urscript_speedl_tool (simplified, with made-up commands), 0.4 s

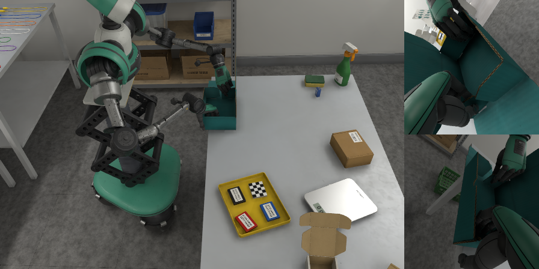R -46 1133 1240, 10 99 -11, 42 5 91, 50, tips 15 16 125, 21 79 125, 4 82 125, -12 85 121, -27 84 109. L 57 1130 1457, 35 94 -1, 2 1 100, 0, tips 16 -44 123, 16 -55 126, 6 -45 62, -10 -43 56, -22 -42 51. Base. Camera 1917, -4 70 72, 100 6 0

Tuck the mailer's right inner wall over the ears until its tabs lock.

right: speedl(in_tool([-0.040, 0.012, 0.008, -0.07, 0.14, -0.47]), a=5)
right: rq_move(157)
right: set_thumb([0.000, 0.011, -0.001])
right: set_index([0.000, -0.009, -0.001])
right: set_middle([0.001, -0.009, -0.001])
right: set_ring([0.000, -0.003, 0.000])
right: set_little([-0.001, 0.002, 0.000])
left: speedl(in_tool([0.000, 0.000, 0.000, 0.00, 0.00, 0.00]), a=5)
left: rq_move(255)
left: set_thumb([0.000, 0.000, 0.000])
left: set_index([0.000, 0.000, 0.000])
left: set_middle([0.000, 0.000, 0.000])
left: set_ring([0.000, 0.000, 0.000])
left: set_little([0.000, 0.000, 0.000])
set_base([0.000, 0.000, 0.000])
